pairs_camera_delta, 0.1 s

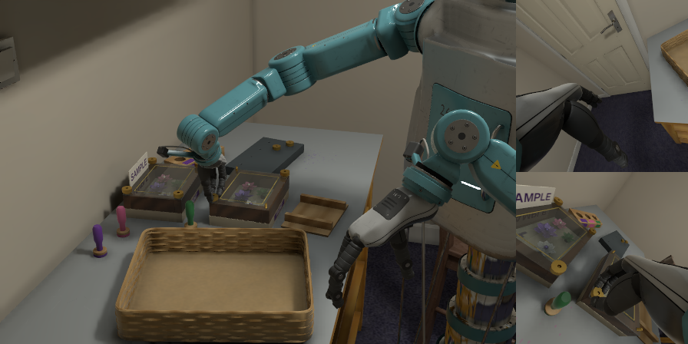R -109 54 1518, 0 91 42, 31 -40 86, 16, tips 15 33 123, 24 64 125, 5 64 125. L 153 148 849, 1 91 42, 90 -18 39, 96, tips 15 12 123, 21 -106 124, 4 -106 125. Base. Camera 1547, -1 -91 -42

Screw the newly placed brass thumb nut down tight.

R: position x=+1 y=-1 z=-1 rotation rx=+0.0 ry=+3.6 rz=+1.7 grip=-13 thumb thumb_x=-1 thumb_y=-1 thumb_z=+0 index index_x=-1 index_y=+0 index_z=+0 middle middle_x=+0 middle_y=+1 middle_z=+0 | L: position x=+1 y=+0 z=+0 rotation rx=+0.1 ry=+0.0 rz=+0.0 | base forward=+0 left=+0 turn_left=+0.0
